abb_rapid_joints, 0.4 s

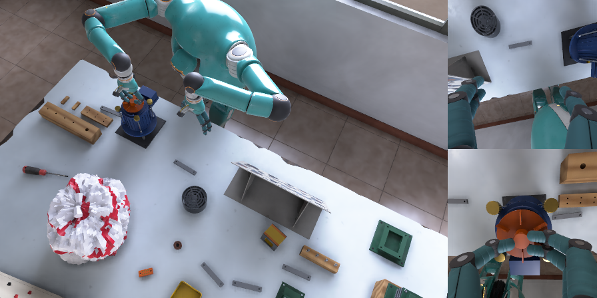R joints 94 44 -64 108 -90 93 -24, 421 -37 221, 5 6 -100, 31 -95 -4, 17, tips 0 -20 130, 12 15 131, -12 14 130. L joints 102 94 -64 131 -64 94 -27, 320 265 317, 0 -1 -100, 0 -100 1, 125, tips 0 71 145, 12 -70 147, -12 -70 146. Torso joints 469. Base. Camera 801 858 1529, -35 -31 -89, -72 70 4
T_ROB_R: MoveAbsJ [93.9,43.9,-63.7,107.9,-89.9,93.2,-24.1], vmax, fine, tool0;
T_ROB_R: g_MoveTo 16.9;
T_ROB_R: Set_thumb [0.0,-19.7,130.0];
T_ROB_R: Set_index [11.5,14.9,130.8];
T_ROB_R: Set_middle [-11.5,13.8,130.4];
T_ROB_L: MoveAbsJ [102.1,93.6,-64.4,131.2,-63.6,93.8,-26.6], vmax, fine, tool0;
T_ROB_L: g_MoveTo 124.6;
T_ROB_L: Set_thumb [0.0,71.4,145.4];
T_ROB_L: Set_index [11.5,-70.3,146.5];
T_ROB_L: Set_middle [-11.5,-70.3,146.4];
Set_torso [469.2];
Set_base [0.0,0.0,0.0];

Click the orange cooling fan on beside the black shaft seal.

T_ROB_R: MoveAbsJ [94.1,43.9,-63.5,107.6,-89.5,93.4,-24.3], vmax, fine, tool0;
T_ROB_R: g_MoveTo 19.5;
T_ROB_R: Set_thumb [0.0,-21.8,130.5];
T_ROB_R: Set_index [11.5,16.7,131.2];
T_ROB_R: Set_middle [-11.5,15.6,130.9];
T_ROB_L: MoveAbsJ [101.9,93.5,-64.5,131.1,-63.8,93.6,-26.7], vmax, fine, tool0;
T_ROB_L: g_MoveTo 124.4;
T_ROB_L: Set_thumb [0.0,71.4,145.5];
T_ROB_L: Set_index [11.5,-70.2,146.6];
T_ROB_L: Set_middle [-11.5,-70.2,146.5];
Set_base [0.1,0.2,0.0];
